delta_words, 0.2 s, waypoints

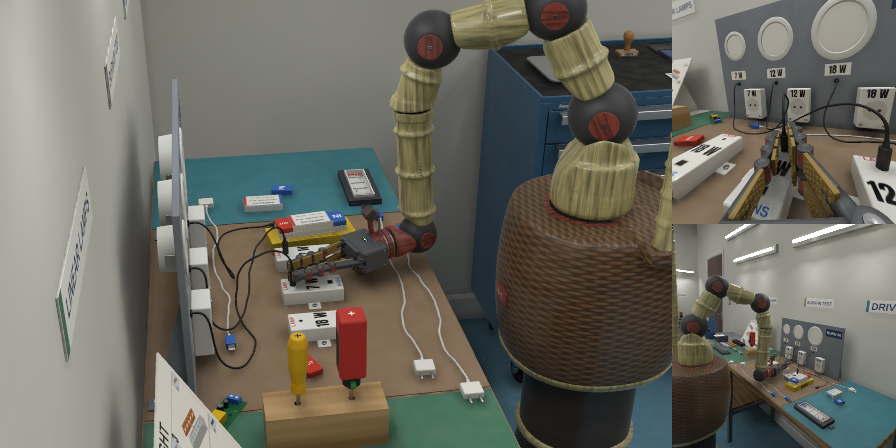R -76 926 1582, -88 5 -48, -48 -2 88, 11. Base. Camera 982, 0 46 89, 100 0 0

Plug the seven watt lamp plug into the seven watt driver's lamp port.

R down 3 near 1 tipright 2 open 11 B500500500
